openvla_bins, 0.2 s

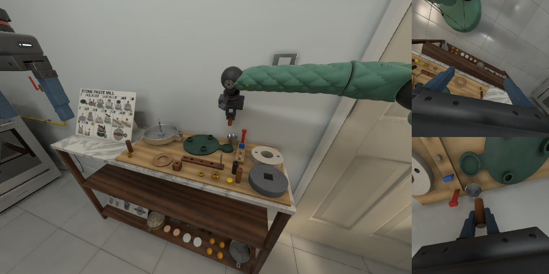R 127 -102 704, 12 62 78, -95 -16 27, 21. L -324 -47 260, 0 86 51, -100 -3 5, 110. Camera 448, 0 -86 -51

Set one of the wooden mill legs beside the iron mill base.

96 139 146 128 128 128 0 128 128 128 128 128 128 255
